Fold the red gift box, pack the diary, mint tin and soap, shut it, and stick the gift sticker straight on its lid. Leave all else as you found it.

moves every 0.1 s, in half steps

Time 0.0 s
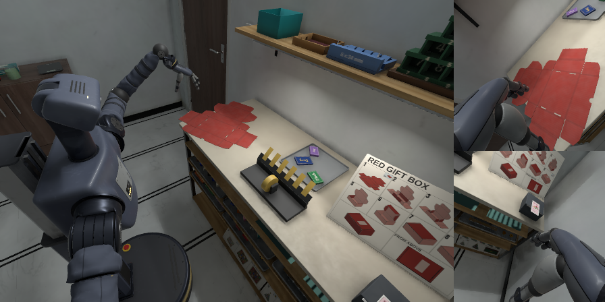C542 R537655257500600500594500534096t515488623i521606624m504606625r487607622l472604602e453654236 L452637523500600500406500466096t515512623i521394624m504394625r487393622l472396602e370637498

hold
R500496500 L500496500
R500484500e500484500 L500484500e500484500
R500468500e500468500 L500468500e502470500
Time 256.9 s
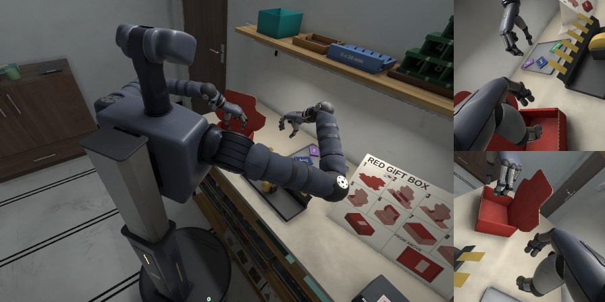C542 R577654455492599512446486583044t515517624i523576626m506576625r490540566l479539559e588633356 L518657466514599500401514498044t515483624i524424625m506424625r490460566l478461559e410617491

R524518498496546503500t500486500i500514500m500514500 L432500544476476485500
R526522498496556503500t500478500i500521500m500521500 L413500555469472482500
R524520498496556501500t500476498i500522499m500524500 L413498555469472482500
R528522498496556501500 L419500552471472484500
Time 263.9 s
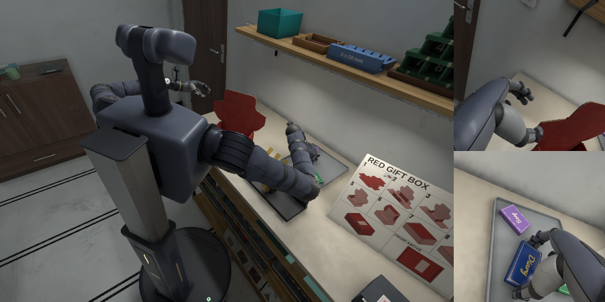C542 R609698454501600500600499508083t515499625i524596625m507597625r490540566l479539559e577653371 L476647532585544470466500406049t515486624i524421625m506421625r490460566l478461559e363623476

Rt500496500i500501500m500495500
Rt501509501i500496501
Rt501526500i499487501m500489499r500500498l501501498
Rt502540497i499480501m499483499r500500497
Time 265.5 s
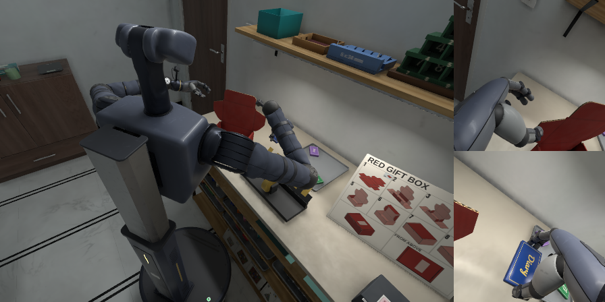C542 R569668465501600501583499556079t515501625i524594625m507594625r490542557l478542551e578650381 L476647532585544470466500406049t515486624i524421625m506421625r490460566l478461559e363623476

R378482506498460502500t501539496r500501499
R381486516500464502500
R383492527500468502500
R388498539500476500500
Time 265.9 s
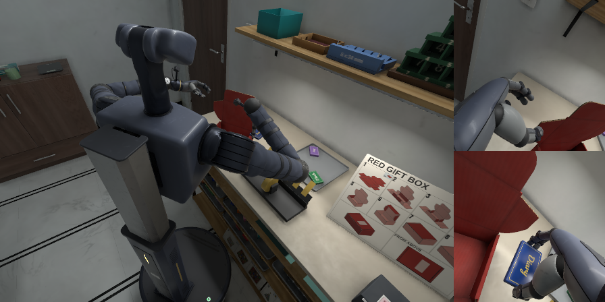C542 R544665469500600500567500575079t514501625i524594625m507594625r490543556l478542551e573652390 L476647532585544470466500406049t515486624i524421625m506421625r490460566l478461559e363623476

R394502548500480500500
R397506554498484502500e447504577
R399506555500484502500
R399506555500484500500
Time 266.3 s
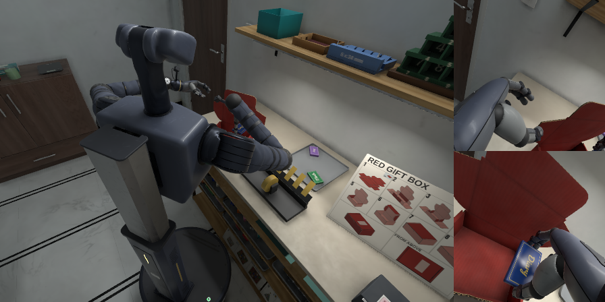C542 R522667481500600500557500582079t514501625i524594625m507594625r490543556l478542551e561653406 L476647532585544470466500406049t515486624i524421625m506421625r490460566l478461559e363623476

R397506556500484500500
R397506556502484500500e445480565
R397506554502484502500e461454566
R427504539500490502500e475454550
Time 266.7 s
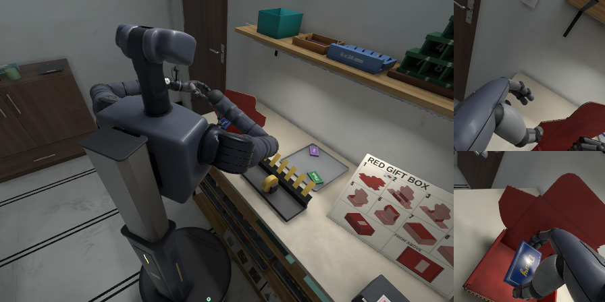C542 R501668492500600500547500588079t514501625i524594625m507594625r490543556l478542551e549649421 L476647532585544470466500406049t515486624i524421625m506421625r490460566l478461559e363623476

R468502519e489476522
Rt503539496
hold
R502498498
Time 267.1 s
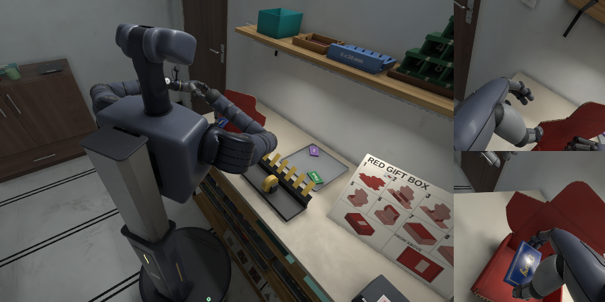C542 R499668493500600500547500588079t515501625i524594625m507594625r490543556l478542551e547646424 L476647532585544470466500406049t515486624i524421625m506421625r490460566l478461559e363623476

hold
hold
R498496500
R500496498
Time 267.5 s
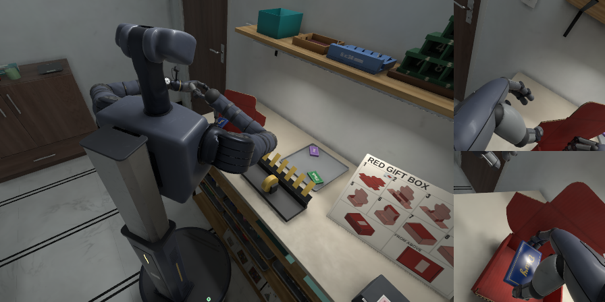C542 R498668494500600500547500588079t515501625i524594625m507594625r490543556l478542551e547646424 L476647532585544470466500406049t515486624i524421625m506421625r490460566l478461559e363623476

hold
hold
R500500500
R500508500
R502542502
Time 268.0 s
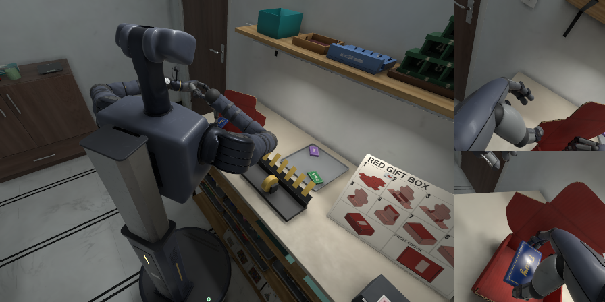C542 R498668493500600500547500588079t515501625i524594625m507594625r490543556l478542551e547646424 L476647532585544470466500406049t515486624i524421625m506421625r490460566l478461559e363623476

R505576505
R505592505
R505590505502498500500
R503578504e499524480
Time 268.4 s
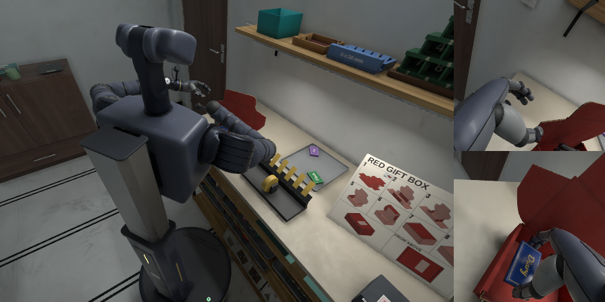C542 R499686495500600500546500589079t515501625i524594625m507594625r490543556l478542551e547653419 L476647532585544470466500406049t515486624i524421625m506421625r490460566l478461559e363623476

R502564502e500518486
R502550500
R502538500
R500518500
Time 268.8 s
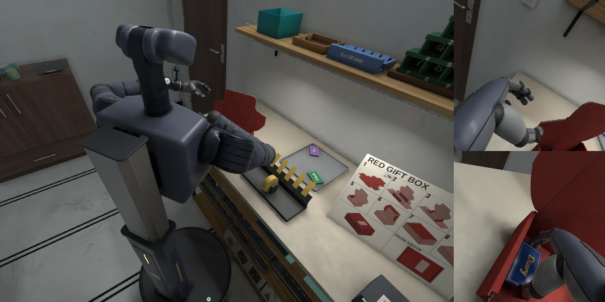C542 R500697495500600500546500589079t515501625i524594625m507594625r490543556l478542551e546657416 L476647532585544470466500406049t515486624i524421625m506421625r490460566l478461559e363623476

hold
hold
hold
R500500500t502527499i499485501m500486500
Rt500508500i500496500m500496500
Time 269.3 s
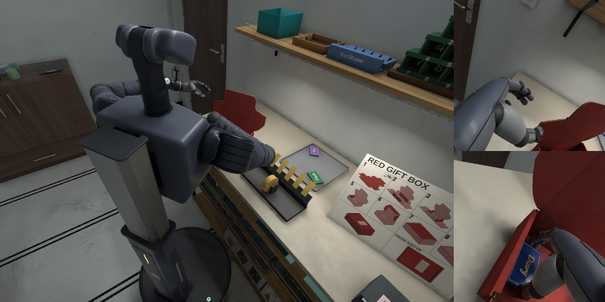C542 R500698495500600500546500589079t515500625i524594625m507594625r490543556l478542551e546657416 L476647532585544470466500406049t515486624i524421625m506421625r490460566l478461559e363623476

Rt500499500i500501500m500501500
Rt500498500i500503500m500502500
Rt500498501i500503501m500503500
Rt500497500i500504500m500504500
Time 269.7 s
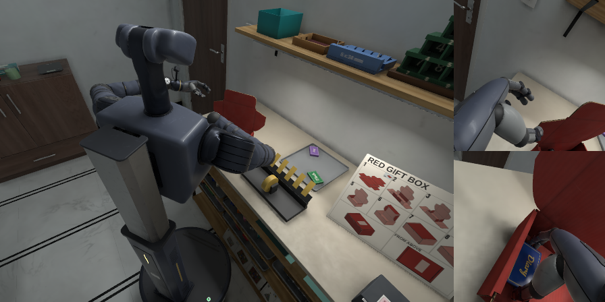C542 R500698495500600500546500589085t515497625i524597626m507597625r490543556l478542551e546657416 L476647532585544470466500406049t515486624i524421625m506421625r490460566l478461559e363623476

Rt500498500i500502500
Ri500502500r500500503l500499504
Rt500499500r500499504l500499503
Rt500499500r500498507l501498506
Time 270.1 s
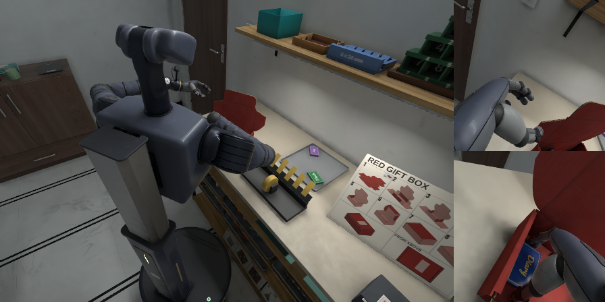C542 R500698495500600500546500589091t515495625i524601626m507600625r490542559l478541553e546657416 L476647532585544470466500406049t515486624i524421625m506421625r490460566l478461559e363623476

Rt500499500r500499504l500500503
Rt500499500r500501503l500500503
Rr500500502l500500502
Rr500500502
hold
Rr500499501l501500501
R502500498r500499501
